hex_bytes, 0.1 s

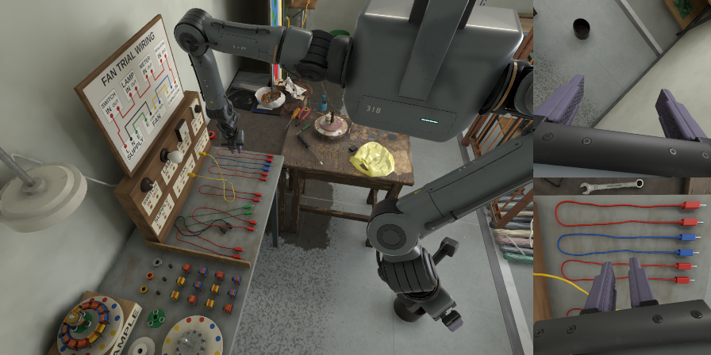R -171 914 946, 3 96 28, 100 -2 -5, 21. L 322 653 205, 52 85 2, 39 -22 -89, 94. Camera 1040, -3 76 65, 100 4 0

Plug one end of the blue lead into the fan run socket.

7FA87F83C70D8089A9C6A801800800800800800000
